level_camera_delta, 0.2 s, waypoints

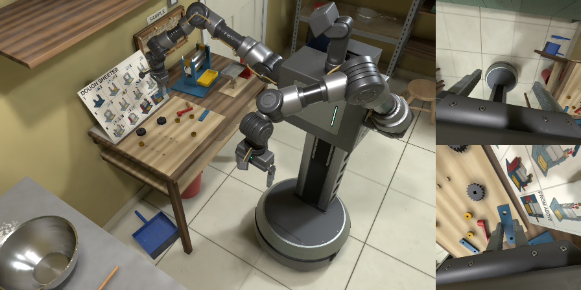R -341 1091 1406, -1 100 0, -63 -1 77, 21. L 75 885 690, 0 100 0, -75 0 66, 110. Base. Camera 1213, -4 73 68, 100 5 0

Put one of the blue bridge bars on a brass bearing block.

R583397626499589499479 L500500501500500500500 B500500500
